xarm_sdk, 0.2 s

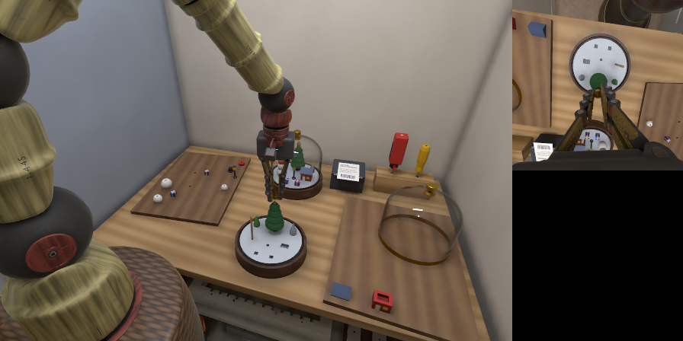R 462 -244 183, -1 0 -100, -10 99 0, 13. Base. Camera -164 -379 668, 81 24 -54, 27 -96 -3
arm.set_servo_cartesian([462.4, -244.3, 183.3, 179.8, -0.4, -174.1])
arm.set_gripper_position(87)
base.move(0.0, 0.0, 0.0)

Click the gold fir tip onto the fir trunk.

arm.set_servo_cartesian([464.7, -242.4, 182.7, 179.9, -0.4, -174.1])
arm.set_gripper_position(28)
